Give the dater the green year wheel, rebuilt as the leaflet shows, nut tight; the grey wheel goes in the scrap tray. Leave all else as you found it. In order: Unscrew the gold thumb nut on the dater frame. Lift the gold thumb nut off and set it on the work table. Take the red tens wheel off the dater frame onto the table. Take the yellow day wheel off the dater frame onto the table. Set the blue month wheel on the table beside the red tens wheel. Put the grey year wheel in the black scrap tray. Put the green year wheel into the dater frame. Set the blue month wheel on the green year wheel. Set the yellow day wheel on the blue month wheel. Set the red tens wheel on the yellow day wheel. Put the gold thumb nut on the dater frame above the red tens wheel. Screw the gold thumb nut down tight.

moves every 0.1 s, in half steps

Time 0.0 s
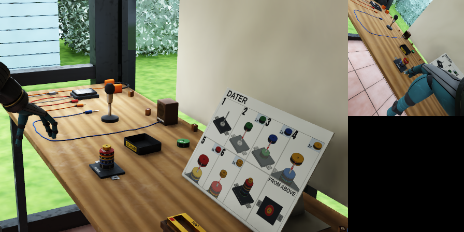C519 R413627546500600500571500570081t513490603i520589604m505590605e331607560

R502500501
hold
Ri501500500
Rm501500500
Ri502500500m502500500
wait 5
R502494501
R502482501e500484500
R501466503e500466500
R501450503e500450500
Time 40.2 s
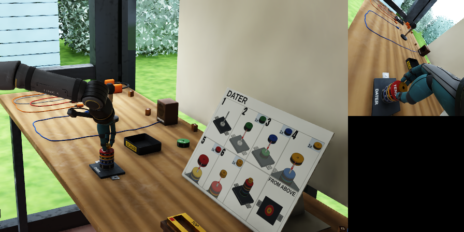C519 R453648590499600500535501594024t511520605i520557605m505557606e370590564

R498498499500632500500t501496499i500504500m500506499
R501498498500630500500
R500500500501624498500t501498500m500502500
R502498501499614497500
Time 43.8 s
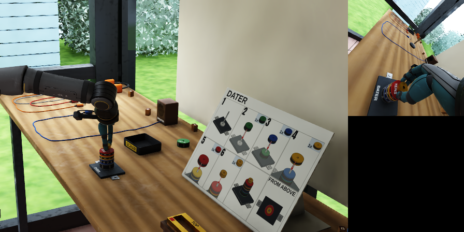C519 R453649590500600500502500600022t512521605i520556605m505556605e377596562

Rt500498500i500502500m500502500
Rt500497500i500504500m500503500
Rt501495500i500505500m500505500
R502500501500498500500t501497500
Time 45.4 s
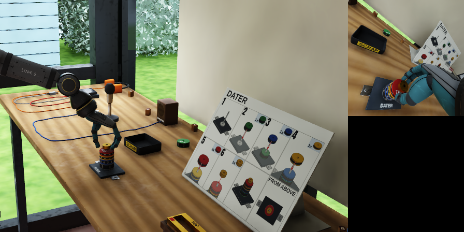C519 R452649590498600500600502491032t512517604i520562605m505561605e352583573

R504500500499618497500
R504498500497626497500t500501500m500499500
R504498500496632499500t500506500i500496500m500495500
R503500499498634499500
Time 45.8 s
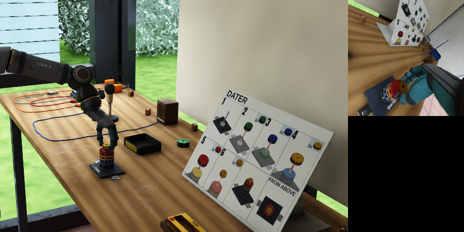C519 R453648590500600500567500426027t512520604i520560605m505559605e359585579

R502500501498608499500t500505500i500496500m500495500
R499500502498564499500t500504500i500496500m500495500
R499500502t501499500i500496500m500495500
Rt501499500i500496501m500500499
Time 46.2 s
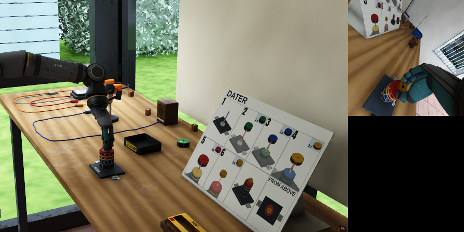C519 R453648590500600500535499406022t512521605i521556605m505556606e369591585

R500502500500474500500t501504499i499500500m500498499
R499502502502430501500t501510498i499498499m500495498
R500500500501392503500t501513497i499495498m500493498
R500498500500374500500t500509498i499495498m500494498
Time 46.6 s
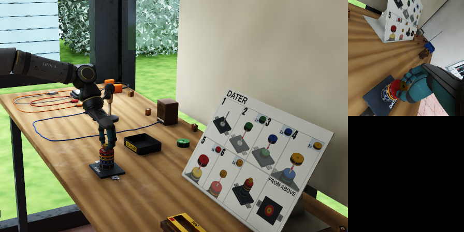C519 R453649590499600500570501428019t513524604i520556605m506555605e362587581

R499498502500372500500
R499500502500376500500
R499500502500382500500t500509498
R499500502501390498500t500510498i500494499m500493498
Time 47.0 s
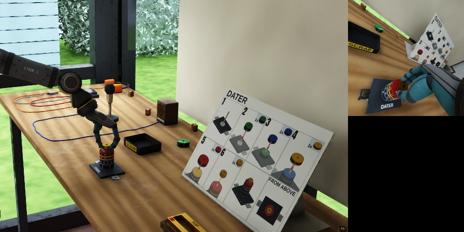C519 R453649590499600499600501493020t513524604i520557605m506556605e353583574

R500500500501396498500t500511497i500493499
R501500503500392500500m499492497
R501500503502384501500i499493498m499491497
R501500503502374501500t501511497e569524463
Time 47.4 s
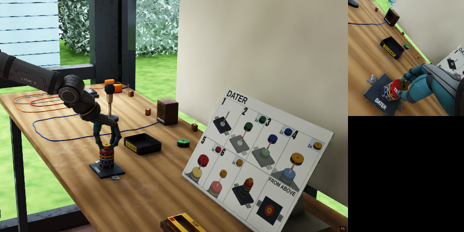C519 R453649590499600498583501555019t512524604i520556605m505556605e355583571

R501498503504370501500
R501498503504366501500
R500498504504366501500
R499500502502394501500
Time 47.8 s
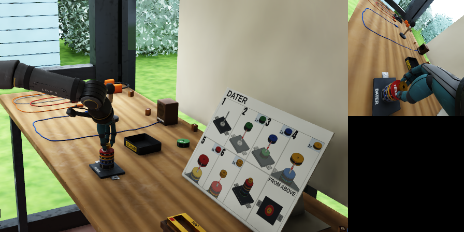C519 R453648590500600499520500598019t511523605i520555605m505554605e371591564

R497500501502438501500
R497498501t502514496i499496499m500494497
R497494501500494500500t502512497i499497500m500495498
R499490502t503513496i499496499
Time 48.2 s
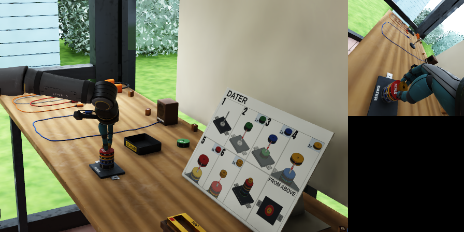C519 R453648590500600500501500600019t511523605i520555605m505554605e378596562

R499488502t503514496m500493498
R499490502
hold
hold
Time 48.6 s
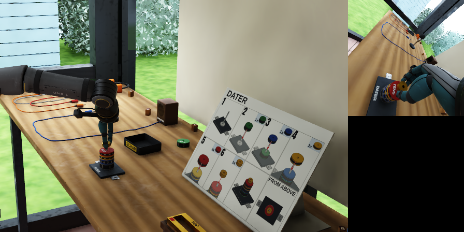C519 R453647590500600500501500600019t513523604i520555605m505554605e378596562

hold
R496478500499510502500
R491462496499520502500
R478456489500534500500t500511497m500495497
R467466480500542500500
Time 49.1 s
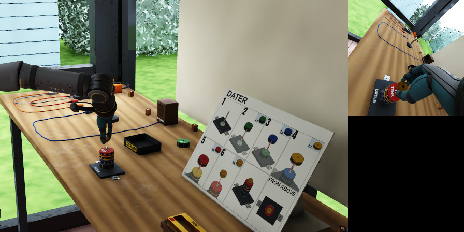C519 R452642590500600500511500599019t513524604i520556605m505554605e374593563

R458478477500546500500
R453488472500548500500
R451496472500546500500t500513497m500493498
R451504472500546500500
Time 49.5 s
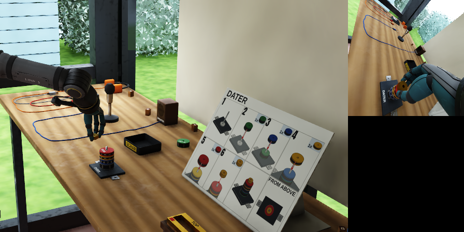C519 R444639585500600500538500593019t513524604i520556605m505554605e359585565

R454514475499546502500
R458526477499548502500
R464536481499548502500
R472544484500546500500
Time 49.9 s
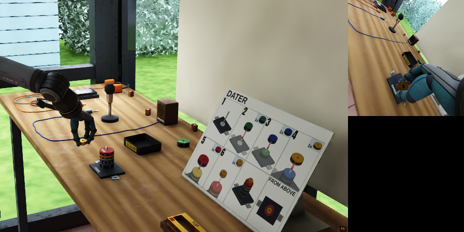C519 R436643581500600500562500578019t513524605i520556605m505554605e346582570

R480550490500546500500
R486554492500546500500t499512496
R491556494497546501500
R493556495497546501500
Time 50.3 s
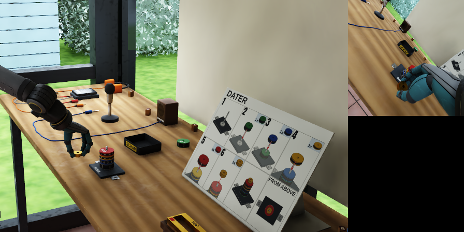C519 R433652579499600500581500558019t512524604i520556605m505555605e340581572

R496558499500542500500
R498558499500536500500
R500552500500522500500
R502544501t500510497i500496499m500494497
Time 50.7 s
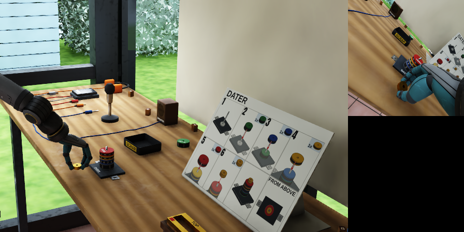C519 R432662579499600500592501539019t512524604i520556605m505555605e340581573

R502528501t500508498i500497500m500495498
Rt500506499i500498500m500496499
Rt500502500i500499500m500498500
Rt500500499i500500499m500501500
